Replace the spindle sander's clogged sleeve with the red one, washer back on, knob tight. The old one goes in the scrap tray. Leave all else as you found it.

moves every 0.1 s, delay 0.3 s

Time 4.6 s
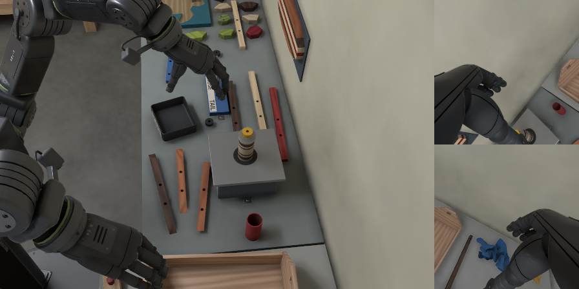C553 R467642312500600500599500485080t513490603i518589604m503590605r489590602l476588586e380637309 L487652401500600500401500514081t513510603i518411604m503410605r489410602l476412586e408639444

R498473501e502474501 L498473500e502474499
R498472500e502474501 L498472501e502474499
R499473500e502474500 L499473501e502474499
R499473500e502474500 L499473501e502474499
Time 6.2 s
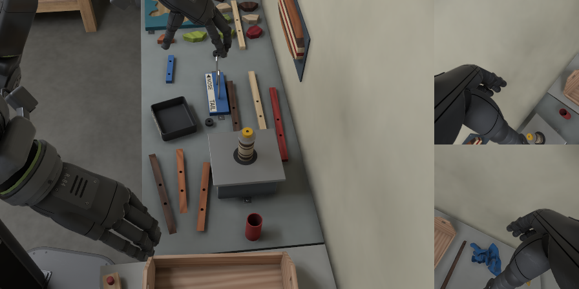C553 R467618312500600500599500485080t513490603i518589604m503590605r489590602l476588586e379612308 L488628400500600500401500514081t513510603i518411604m503410605r489410602l476412586e408614445

L512531518500506500500t500488501i500513501m500512500r500512500l500509504e517516533
L517540524500507500500t500488500i500512500m500512500r500512500l501510504
L520548528500509500500t500495500i500502500m500501500r500505500l501504502e520525540
L521551529500509500500t501479499i500510500m500506500r500504500l500503501e519529539
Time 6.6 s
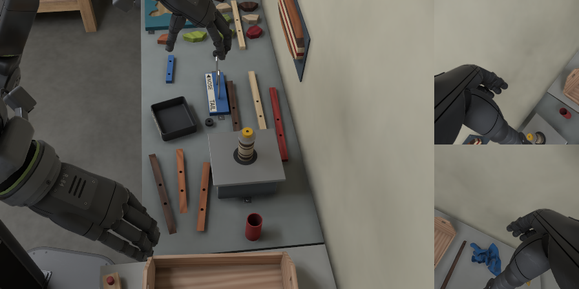C553 R466618312500600500599500485080t513490603i518589604m503590605r489590602l476588586e379612308 L489632403500600500402500518070t513502605i518420606m503419605r490419602l476418589e410616450

L520553528500510500500t500497500i500502500m500503500r500502500l500502501
L519553527499510500500t501484499i500508500m500506500e520535535
L519554526500510500500t499507500i500497500m500501500e518536531
L519554526500510499500e516535527
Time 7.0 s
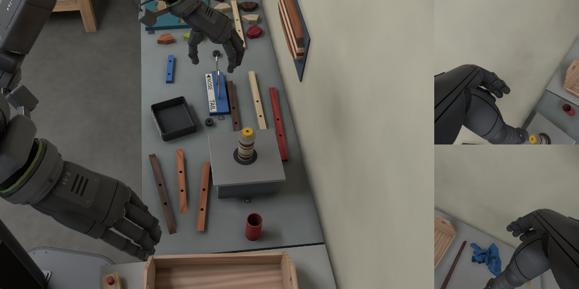C553 R467618313500600500599500485080t513490603i518589604m503590605r489590602l476588586e379612308 L497650413500600500404499528046t513487605i518430606m503426605r490426602l477424591e417625464

L519555526500510499500e513533523
L518556525500510500500
L517556524500509500500e514538519
L516557523500509500500
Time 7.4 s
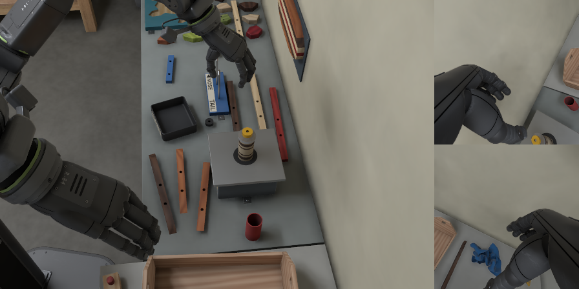C553 R467618313500600500599500485080t513490603i518589604m503590605r489590602l476588586e379612308 L504668421500600500408500539052t512492605i518427606m503427605r490426602l477425592e422637474

L516557522500509500500
L515558521500510500500
L514559519500510499500
L512560517500510499500e511532504
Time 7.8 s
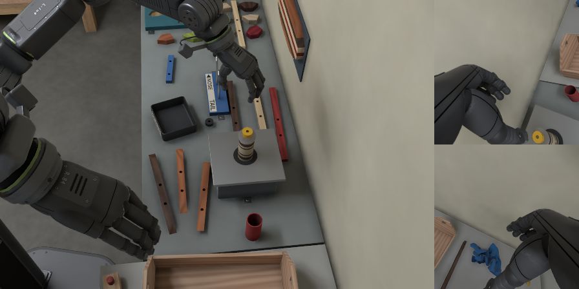C553 R467618313500600500599500485080t513490603i518589604m503590605r489590602l476588586e379612308 L510688429499600500413500549054t512493605i518427606m503427605r490426602l477425592e426649480

L510559514500509499500e510529501
L507556511500508500500
L504547506500507500500
L501536503500505500500
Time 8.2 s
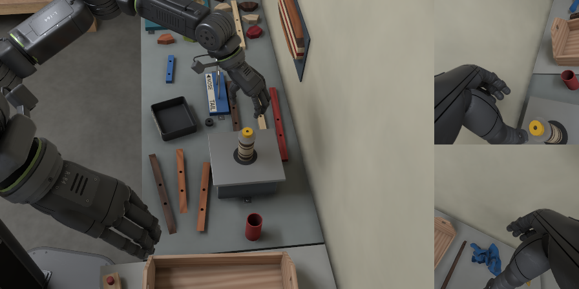C553 R467618313500600500599500485080t513490603i518589604m503590605r489590602l476588586e379612308 L515708436500600500419500559054t512493605i518427606m503427605r490426602l477425592e430660482

L500521501
hold
hold
hold
